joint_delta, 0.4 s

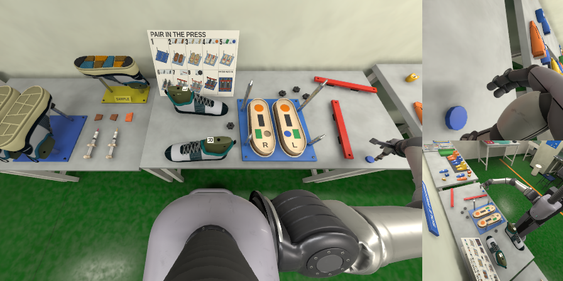R joints 133 97 28 55 -109 -38 20, 307 -734 866, -18 -15 -97, 66 -75 0, 61, tips 13 2 105, 20 76 105, 5 77 106, -8 34 55. Torso joints 793. Base. Head 0 66. Camera 109 -3 1442, 41 0 -91, 0 -100 0

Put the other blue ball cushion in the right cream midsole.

R281342343428814686559487t500505500i500491500m500491500r500500500 B500500500 E500500
